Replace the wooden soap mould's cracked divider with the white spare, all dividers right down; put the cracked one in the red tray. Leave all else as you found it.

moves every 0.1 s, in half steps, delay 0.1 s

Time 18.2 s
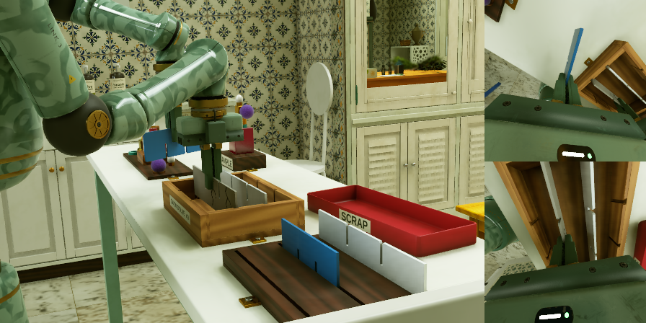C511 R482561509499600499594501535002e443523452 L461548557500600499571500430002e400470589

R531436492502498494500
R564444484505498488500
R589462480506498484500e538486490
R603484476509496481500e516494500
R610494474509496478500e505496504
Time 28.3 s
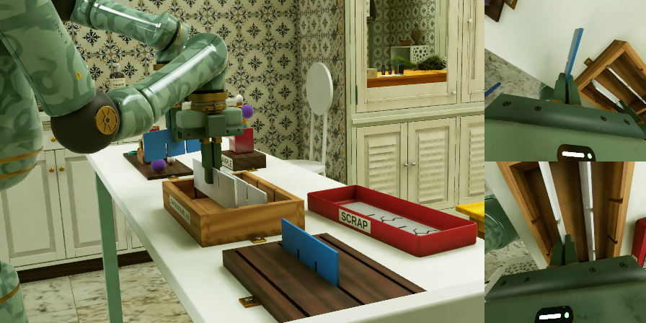C511 R483562509498600499594502534003e441523453 L461548557500600499571500430002e400470589

R501524498e487504499
R501518498501500498500e492502501
R500510500
R500504500
hold
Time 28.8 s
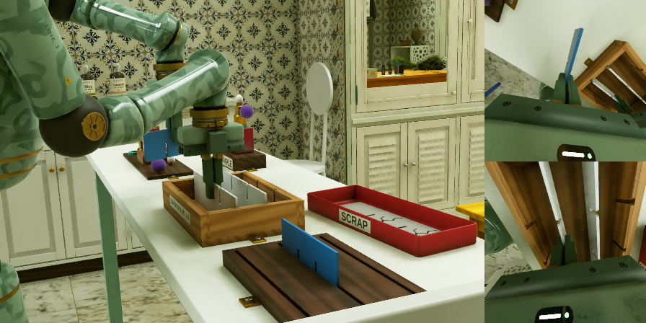C511 R483568509499600500594501534003e439523453 L461548557500600499571500430002e400470589

hold
R500502500500500500523
hold
hold
hold
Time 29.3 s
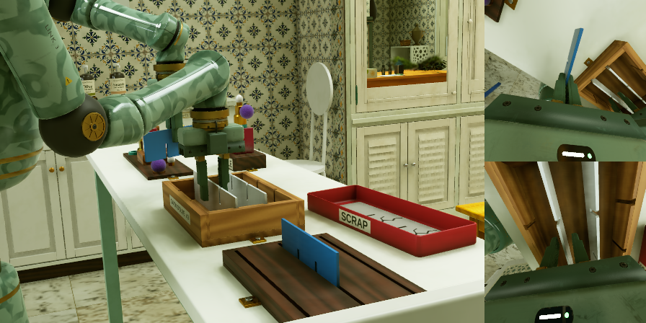C511 R483568509499600500594501534026e439523453 L461548557500600499571500430002e400470589

R498482499
R498452499
R509440481
R523450446
R536470420e552502426
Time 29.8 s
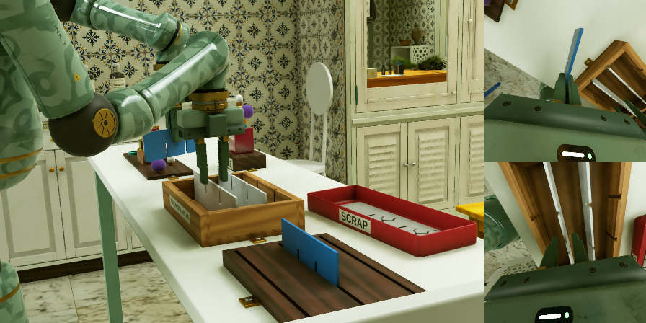C511 R485557503499600500594501534026e446523447 L461548558500600499571500430002e400470589

R542488407
R545496401
R543500402
R545500401 L505498491500504500500
R545500404 L515498473499508502500
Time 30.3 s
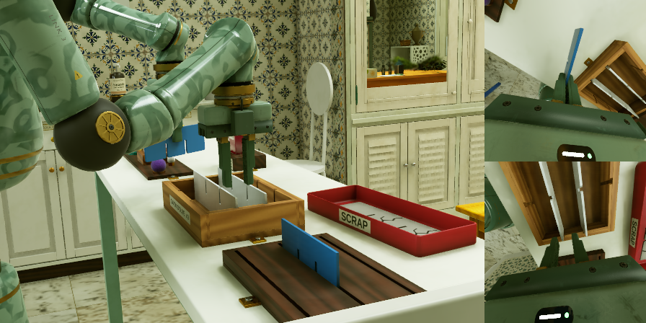C511 R497556477499600500594501534026e452524427 L462548557500600499570500429002e401470589

R545500404e513492437 L531500453499516502500
R545500404 L546500429499524502500
R545500401 L557498414497530503500
R543498402 L559498408497532503500
R543500405 L558500410497532503500
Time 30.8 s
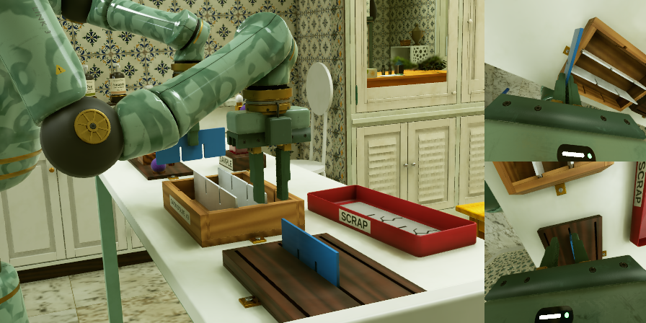C511 R509556451499600500594501534026e453522411 L475548537496600498552500415002e416473573

R542506409 L555500416497530503500
R535512424e502492473 L545504430497524503500
R524518449498500499500e499496486 L531508450499516502500
R511516472e496500499 L518508473500510500500
L507502492
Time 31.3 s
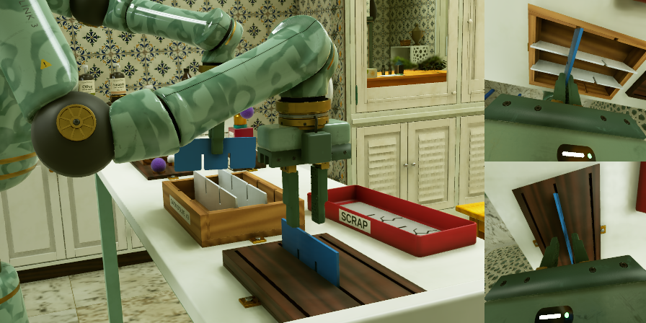C511 R517559433499600500594501534026e453521406 L485549521492600497535500406002e426475552

L500500500
hold
hold
R500520500e490512523 L500520500
R502542501e480520544 L499538502
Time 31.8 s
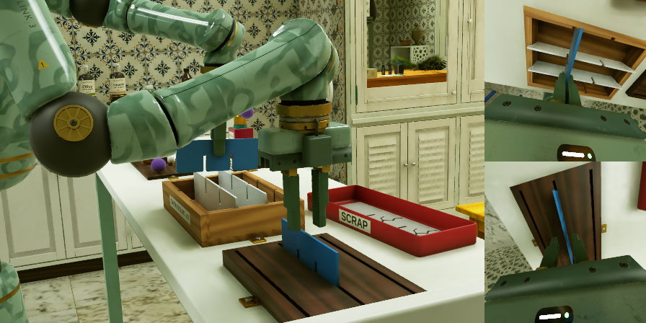C511 R517561433499600500594501534026e452522408 L485551521493600497534500406002e426476551

R502544501e481516542 L497534500
R500532500e487512533 L500520500
R498518499e490508526 L503512500
R500506500500500500474e494504519 L506508502
L506512502500500497500
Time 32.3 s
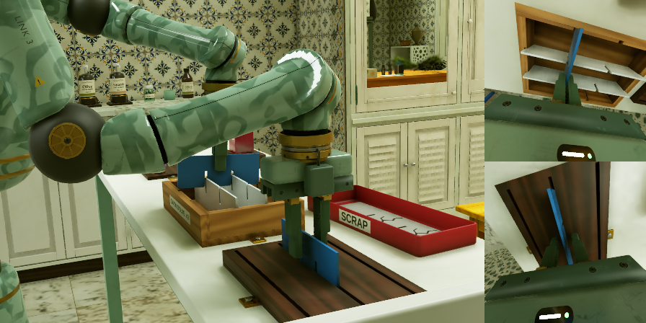C511 R517569433499600500594501535007e449525417 L486557521493600497534500406002e426480548

L502520501502500494500
R500500500 L500530500502500491500
L498534499502500491500
L498530499502500494500
L500526500
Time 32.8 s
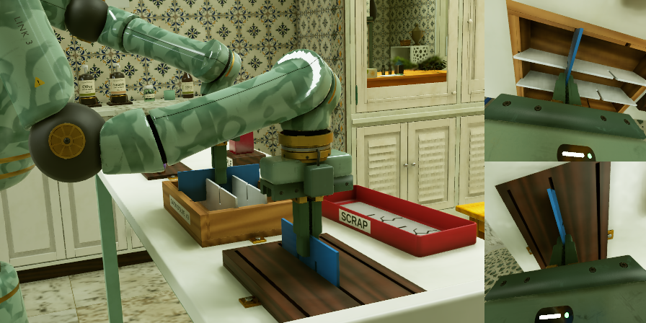C511 R517569433499600500594501534003e449525417 L485565521498600499534500406002e424483548

L500518500
L500510500
hold
hold
hold
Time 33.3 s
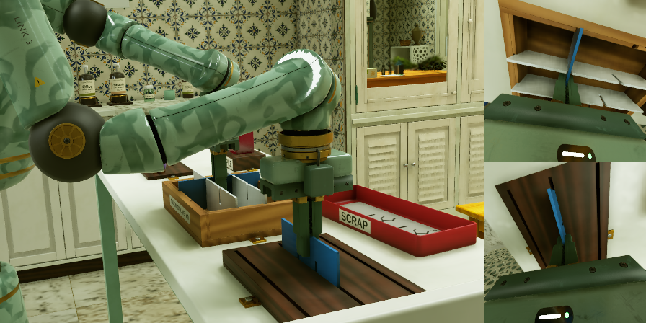C511 R517569433499600500594501534003e449525417 L485567521499600499534500406002e424485546

R500480500 L500502500499500502523
R499454502
R496428507500506500500
R493412517500512500500 L498494499
R484424534500522500500 L497466500
